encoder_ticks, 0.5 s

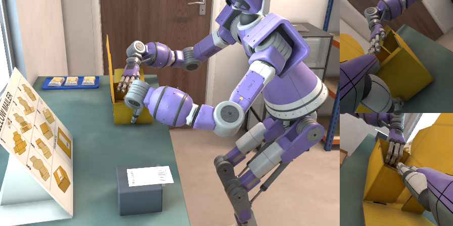R joints 65 34 -24 89 88 -74 -46, 541 -115 836, 0 34 -94, 35 88 32, 28, tips 52 105 74, 26 143 97, 4 153 102, -17 145 97. L joints 76 38 -35 84 95 -76 -68, 555 127 842, 15 -23 -96, 1 97 -23, 4, tips 15 -39 123, 21 -59 124, 5 -59 124, -13 -60 122. Torso joints 356. Base. Camera 613 1393 1480, -14 -89 -44, -99 14 2
2792,2432,1781,3066,3047,1203,1526,28,52,105,74,26,143,97,4,153,102,-17,145,97,2908,2475,1647,3008,3123,1184,1272,4,15,-39,123,21,-59,124,5,-59,124,-13,-60,122,356,0,0,2048

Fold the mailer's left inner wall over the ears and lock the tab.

2793,2428,1773,3057,3038,1203,1524,29,51,104,77,27,143,97,4,153,102,-18,144,99,2889,2466,1654,2983,3134,1194,1234,0,16,-46,121,21,-59,123,4,-56,122,-12,-58,121,355,0,0,2048
